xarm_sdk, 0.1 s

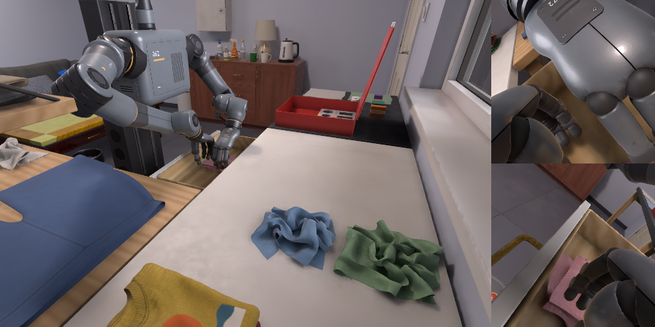R 266 -43 713, -1 1 -100, 0 100 1, 35, tips 16 21 124, 26 73 125, 6 73 125, -15 73 121. L 362 -49 716, -1 -1 -100, 1 100 -1, 35, tips 17 -21 123, 26 -72 125, 6 -72 124, -15 -73 121. Base. Camera 801 -861 1199, -34 81 -47, 92 39 0
right.set_servo_cartesian([265.9, -43.0, 712.7, 179.3, -0.4, 180.0])
right.set_gripper_position(308)
right.move_thumb(16.4, 21.2, 123.7)
right.move_index(25.9, 72.6, 124.7)
right.move_middle(5.6, 72.5, 124.6)
right.move_ring(-14.9, 73.3, 121.2)
left.set_servo_cartesian([362.3, -48.7, 715.7, -179.2, -0.4, 179.5])
left.set_gripper_position(306)
left.move_thumb(16.8, -21.4, 123.3)
left.move_index(25.9, -72.5, 124.5)
left.move_middle(5.6, -72.4, 124.4)
left.move_ring(-14.9, -72.8, 121.0)
base.move(0.0, 0.0, 0.0)

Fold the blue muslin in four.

right.set_servo_cartesian([266.8, -37.6, 716.5, 179.5, -0.5, 180.0])
right.set_gripper_position(310)
right.move_thumb(16.5, 21.8, 123.7)
right.move_index(25.8, 72.7, 124.7)
right.move_ring(-14.8, 72.7, 121.2)
left.set_servo_cartesian([362.6, -43.2, 719.4, -179.2, -0.4, 179.5])
left.set_gripper_position(310)
left.move_thumb(16.9, -21.7, 123.4)
left.move_index(25.7, -72.4, 124.5)
left.move_middle(5.6, -72.5, 124.3)
left.move_ring(-14.8, -72.7, 121.0)
